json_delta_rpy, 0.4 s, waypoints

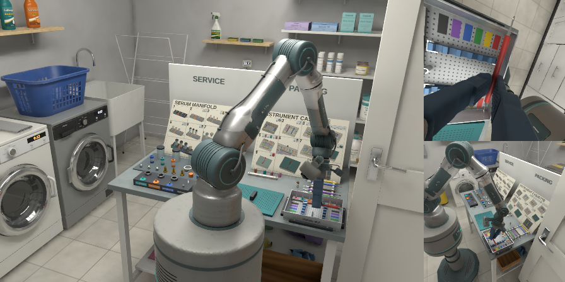R 457 -79 72, -27 -22 -94, -83 -45 34, 7. Base. Camera -596 -723 786, 59 71 -37, 77 -63 2

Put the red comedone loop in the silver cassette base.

{"arm": {"position": {"x": 5.7, "y": -2.9, "z": -9.1}, "rotation": {"roll": -2.9, "pitch": -1.6, "yaw": 0.0}, "grip": 0.07}, "base": {"forward": 0.0, "left": 0.1, "turn_left": 0.0}}
